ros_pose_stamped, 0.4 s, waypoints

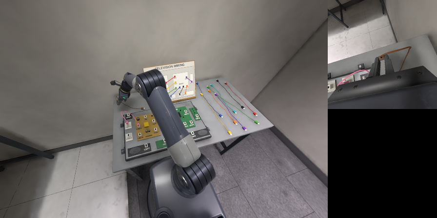R 636 317 119, 0 58 -82, 100 0 0, 15. Base. Head -15 51. Camera 15 135 722, 61 -16 -78, -26 -97 0
pose: {position: {x: 0.6363, y: 0.3165, z: 0.1195}, orientation: {x: -0.676, y: -0.672, z: -0.213, w: 0.214}}
gripper: {position: 0.0147}
base: {forward: 0.0000, left: 0.0000, turn_left: 0.000}
head: {pan: -0.262, tilt: 0.889}

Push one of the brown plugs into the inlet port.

pose: {position: {x: 0.6161, y: 0.2611, z: 0.0988}, orientation: {x: -0.676, y: -0.673, z: -0.212, w: 0.213}}
gripper: {position: 0.0000}
base: {forward: 0.0000, left: 0.0001, turn_left: 0.000}
head: {pan: -0.261, tilt: 0.888}
